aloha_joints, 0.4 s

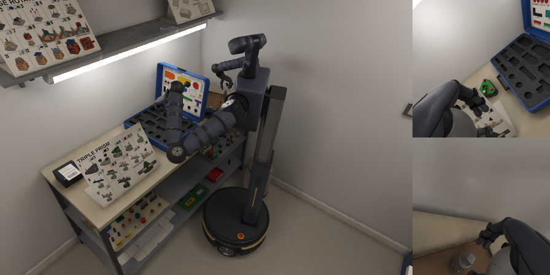R joints 25 80 -48 77 61 -94 140, 318 -675 114, 0 0 -100, -79 -62 0, 44, tips 15 18 124, 24 76 125, 6 77 125, -10 40 66, -21 39 59. L joints 58 53 -31 133 69 -100 41, 438 202 388, -1 0 -100, -94 34 1, 21, tips 15 -29 125, 24 -65 125, 7 -65 125, -10 -41 66, -21 -39 60. Torso joints 843. Base. Camera -119 1250 1192, 23 -74 -64, -95 -31 2
[1.010, 0.931, -0.538, 2.326, 1.212, -1.751, 0.715, 0.22, 0.015, -0.029, 0.125, 0.024, -0.065, 0.125, 0.007, -0.065, 0.125, -0.010, -0.041, 0.066, -0.021, -0.039, 0.060, 0.436, 1.402, -0.836, 1.345, 1.067, -1.643, 2.448, 0.46, 0.015, 0.018, 0.124, 0.024, 0.076, 0.125, 0.006, 0.077, 0.125, -0.010, 0.040, 0.066, -0.021, 0.039, 0.059, 0.843, 0.000, 0.000, 0.000]

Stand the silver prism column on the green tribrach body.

[1.011, 0.930, -0.539, 2.326, 1.211, -1.752, 0.715, 0.22, 0.015, -0.028, 0.125, 0.024, -0.066, 0.126, 0.007, -0.065, 0.125, -0.010, -0.041, 0.066, -0.022, -0.039, 0.059, 0.431, 1.384, -0.839, 1.320, 1.056, -1.626, 2.444, 0.45, 0.015, 0.017, 0.124, 0.024, 0.076, 0.125, 0.006, 0.077, 0.125, -0.010, 0.041, 0.065, -0.022, 0.039, 0.060, 0.843, 0.000, 0.000, 0.000]
